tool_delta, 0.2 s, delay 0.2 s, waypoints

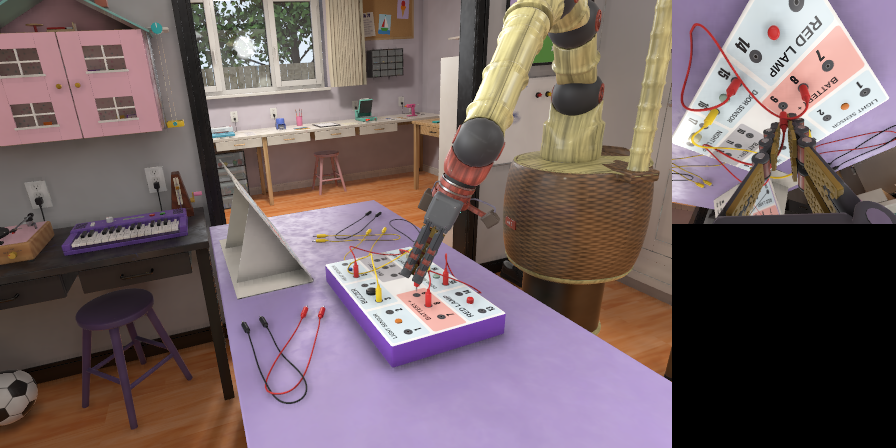R 137 381 760, -36 92 16, -42 -1 -91, 10. Base. Camera 490, -2 34 94, 100 6 0

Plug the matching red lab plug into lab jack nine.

R499500503500504500495 B500500500
